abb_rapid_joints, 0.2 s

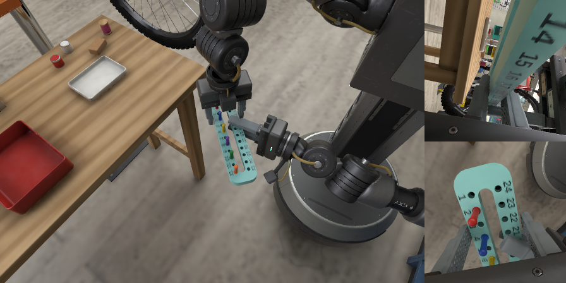R joints -25 126 21 135 -60 18 111, 357 -410 72, -1 3 -100, -68 74 3, 65. L joints 44 -16 -74 84 -15 -11 -48, 364 -383 65, 3 -100 -1, 0 -1 100, 16. Torso joints 573. Camera 700 -224 612, -42 -28 -86, -50 86 -4
T_ROB_R: MoveAbsJ [-25.1,125.9,21.0,134.8,-59.7,17.8,111.3], vmax, fine, tool0;
T_ROB_R: g_MoveTo 65.3;
T_ROB_L: MoveAbsJ [44.1,-16.1,-73.6,83.5,-15.2,-11.4,-47.7], vmax, fine, tool0;
T_ROB_L: g_MoveTo 15.8;
Set_torso [573.0];

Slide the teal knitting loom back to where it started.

T_ROB_R: MoveAbsJ [-25.1,125.9,21.0,134.8,-59.7,17.9,111.4], vmax, fine, tool0;
T_ROB_R: g_MoveTo 45.4;
T_ROB_L: MoveAbsJ [44.1,-16.0,-73.6,83.6,-15.2,-11.4,-47.7], vmax, fine, tool0;
T_ROB_L: g_MoveTo 0.5;
